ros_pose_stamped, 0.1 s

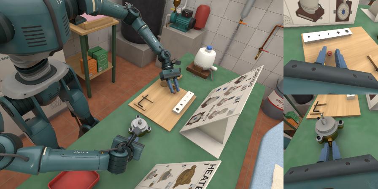R 495 -10 18, -10 79 -60, 99 13 0, 11. L 542 377 34, 65 -51 -56, -61 -79 0, 28. Base. Camera 640 -383 652, -26 68 -68, 88 46 12
right_pose: {position: {x: 0.4955, y: -0.0099, z: 0.0179}, orientation: {x: -0.592, y: -0.671, z: -0.295, w: 0.336}}
right_gripper: {position: 0.0112}
left_pose: {position: {x: 0.5424, y: 0.3770, z: 0.0340}, orientation: {x: 0.836, y: -0.286, z: 0.442, w: 0.151}}
left_gripper: {position: 0.0277}
base: {forward: 0.0000, left: 0.0000, turn_left: 0.000}

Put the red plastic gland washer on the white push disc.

right_pose: {position: {x: 0.4953, y: -0.0100, z: 0.0179}, orientation: {x: -0.590, y: -0.672, z: -0.294, w: 0.336}}
right_gripper: {position: 0.0000}
left_pose: {position: {x: 0.5427, y: 0.3774, z: 0.0323}, orientation: {x: 0.837, y: -0.286, z: 0.442, w: 0.150}}
